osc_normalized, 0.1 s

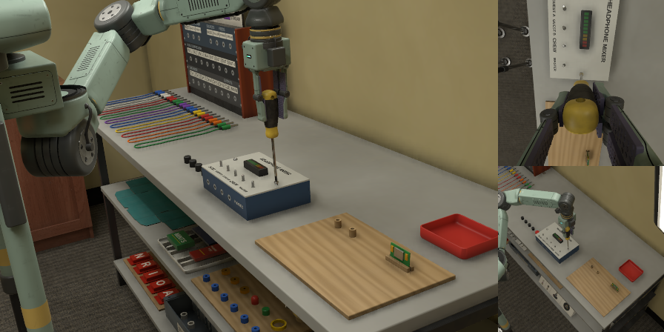R 651 -72 227, -1 0 -100, 100 0 -1, 30. Base. Camera -8 -1182 576, 44 83 -34, 86 -50 -8

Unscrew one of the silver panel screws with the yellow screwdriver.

[0.003, 0.001, 0.013, -0.003, 0.003, -0.026, 0.69, 0.000, 0.000, 0.000]
